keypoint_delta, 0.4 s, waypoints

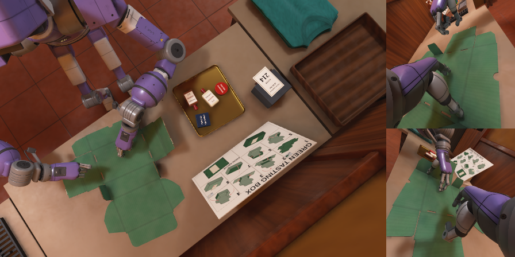R -450 1105 8, 14 99 0, 99 -14 4, 29, tips 16 16 107, 16 77 108, 6 43 74, -10 40 66. L -280 1154 122, 0 100 0, 44 0 90, 96, tips 15 12 123, 24 -106 124, 6 -106 125, -10 -40 66. Base. Camera 1179, 0 99 15, 100 0 0

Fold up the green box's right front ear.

R459558558497499501488503501t500500500i500500500m500500500r500500500 L499520501500500502501501501t500499500i500500500m500500500r500500500 B500500500
